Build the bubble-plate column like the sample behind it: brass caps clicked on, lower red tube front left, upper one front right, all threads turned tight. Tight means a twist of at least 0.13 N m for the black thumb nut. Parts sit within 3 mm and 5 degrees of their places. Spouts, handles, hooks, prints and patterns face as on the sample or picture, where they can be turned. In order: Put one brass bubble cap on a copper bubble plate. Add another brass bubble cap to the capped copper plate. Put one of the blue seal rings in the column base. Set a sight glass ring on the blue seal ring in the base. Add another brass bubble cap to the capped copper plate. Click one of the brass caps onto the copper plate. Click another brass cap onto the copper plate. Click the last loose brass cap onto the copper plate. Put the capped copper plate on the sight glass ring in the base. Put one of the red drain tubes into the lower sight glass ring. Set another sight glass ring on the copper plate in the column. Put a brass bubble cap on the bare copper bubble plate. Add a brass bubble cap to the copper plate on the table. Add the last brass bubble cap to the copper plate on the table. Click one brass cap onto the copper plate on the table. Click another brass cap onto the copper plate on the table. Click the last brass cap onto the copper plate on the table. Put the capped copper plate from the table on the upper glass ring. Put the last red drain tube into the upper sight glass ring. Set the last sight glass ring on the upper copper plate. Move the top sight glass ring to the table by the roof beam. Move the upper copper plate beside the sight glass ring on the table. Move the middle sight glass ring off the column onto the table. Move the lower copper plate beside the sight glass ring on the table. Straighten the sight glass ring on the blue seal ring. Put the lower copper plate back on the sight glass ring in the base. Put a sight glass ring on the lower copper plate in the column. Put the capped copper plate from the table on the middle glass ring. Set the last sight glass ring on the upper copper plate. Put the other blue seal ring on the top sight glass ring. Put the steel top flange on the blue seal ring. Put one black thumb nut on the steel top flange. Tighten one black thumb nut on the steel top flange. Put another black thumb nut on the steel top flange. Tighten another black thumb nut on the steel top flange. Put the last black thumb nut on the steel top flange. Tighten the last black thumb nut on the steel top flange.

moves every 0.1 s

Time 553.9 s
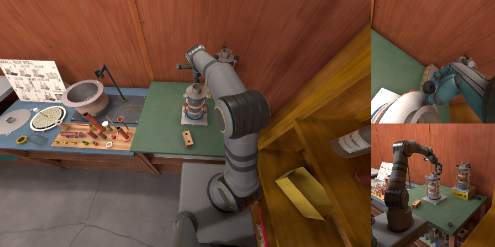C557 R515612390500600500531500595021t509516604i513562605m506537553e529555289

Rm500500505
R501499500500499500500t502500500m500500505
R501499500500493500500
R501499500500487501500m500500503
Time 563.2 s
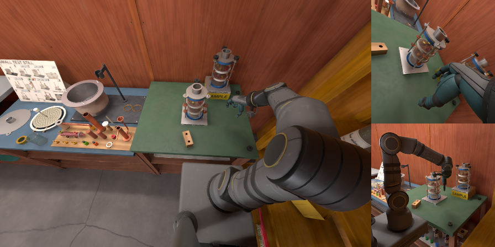C557 R560624344499600500445499583038t513505604i513574605m506537562e543546261

R540529457
R540530458499498499500
R540531458
R539532460499498500500
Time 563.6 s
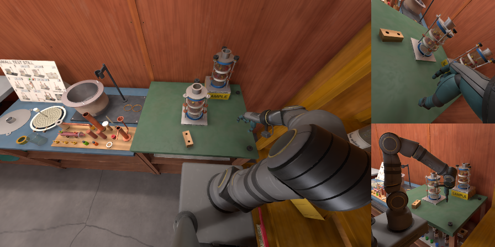C557 R574635329500600500443500582038t513505604i513574605m506537562e545546262

R537533461
R535532465500498500500
R530530471
R523527478500498499500
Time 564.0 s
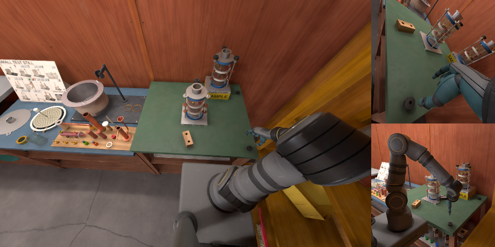C557 R586646317499600501441499581038t513505604i513574605m506537562e552548268

R515522486
R508517492
R504509497
R501504499499500500500
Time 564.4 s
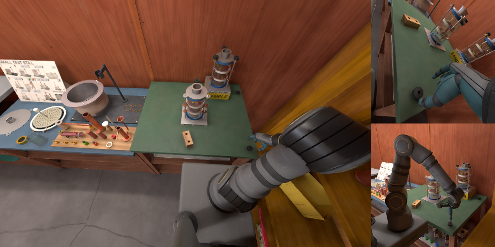C557 R589652314500600500440500580038t513505604i513574605m506537562e557549272

hold
R500500501
hold
hold
hold
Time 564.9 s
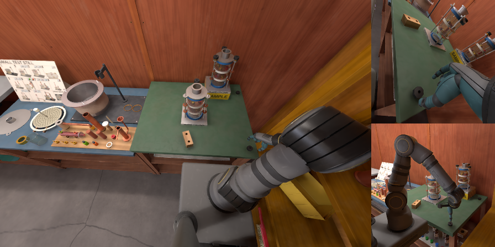C557 R589652314500600500441500580038t513505604i513574605m506537562e557549272

hold
hold
R500500501
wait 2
R500510501t500506500i500495500
R500520501
R500528501i500495500
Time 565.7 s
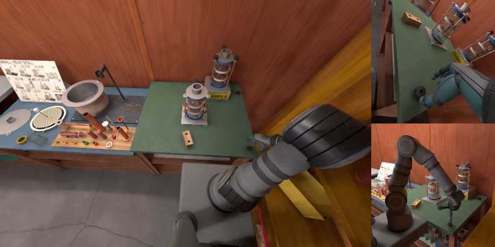C557 R589656314500600500440500580031t513509604i513570605m506537562e559550274

R501529501t500504500i500495500
R501524500t500504500i500495500
R501518500i500495500
R500510500t500504500i500495500
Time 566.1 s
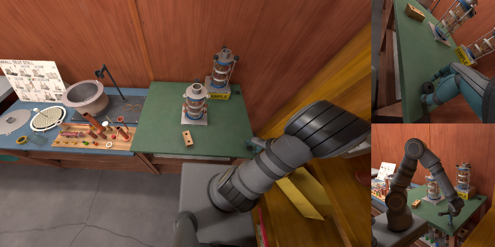C557 R589664314500600500440500580025t513513604i513564605m506537562e564553279

Rt500504500i500495500
Rt500504500i500495500
Rt500504500i500495500
Rt500504500i500495500
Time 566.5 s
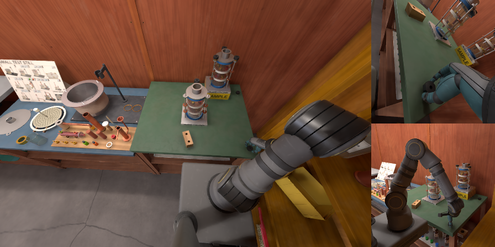C557 R589665314500600500440500580018t513517605i513559605m506537562e565554280

Rt500504500i500495500
Rt500501500i500498500
Rt500505499i500495499m500500499
Rt500509498i501491497m500500497
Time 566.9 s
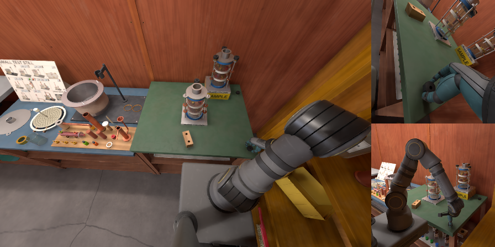C557 R589665314500600500441500580016t513518605i513557606m506537562e565554280

R500499501t500510498
R500491501t501511498i502490498m500500497
R498482502i501490498m500500497
R489470505501499500500
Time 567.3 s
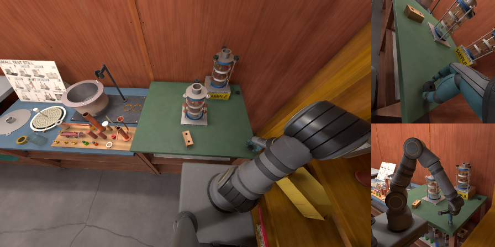C557 R588661314500600500441500580015t512519605i513556605m506537558e563553278

R477464510m500500497
R464460515500498500500
R456460519500498500500
R452461521500498500500m500500498
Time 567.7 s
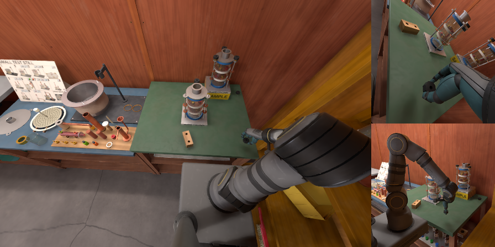C557 R576647319500600500439500579015t512519605i512556605m506537555e551547267

R450463522500498501500
R450464523500498501500
R450465524500498501500m500501498
R450466525500498501500
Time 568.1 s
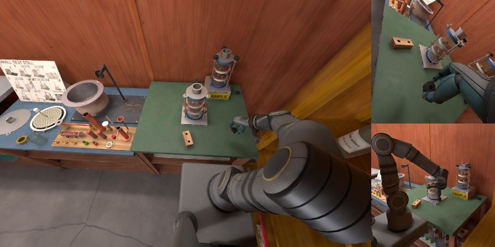C557 R558634327501600500437500578015t512519605i512556605m506537553e541547255

R450466526500498501500
R450466527500498501500
R451466528
R451468529501498501500
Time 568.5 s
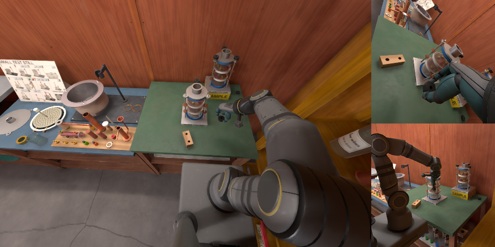C557 R543624335501600500435501576015t512519605i512556605m506538552e537547250

R451468530501498501500
R451469531500497501500
R451470532500497500500
R451472534500497500500
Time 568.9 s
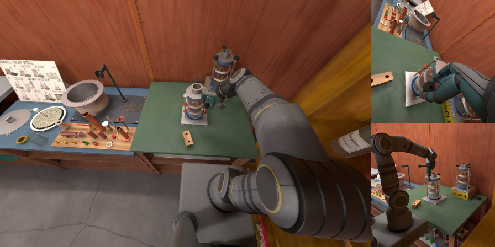C557 R523611347501600500433501574015t512519605i512556605m506538552e538547253

R452474536501497501500
R454477537501496501500
R457482536501496501500
R462491532500496501500
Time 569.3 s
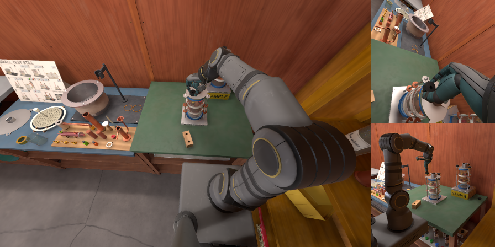C557 R506604360501600500429500571015t512519605i512556605m506538552e540547265

R470499527500497501500
R481506519500497501500
R490509511501498500500
R497507504
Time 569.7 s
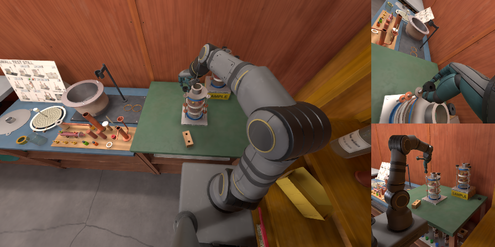C557 R499605366500600500427500568015t512519605i512556605m506538552e541548275

R500504501
hold
hold
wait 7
R502501500
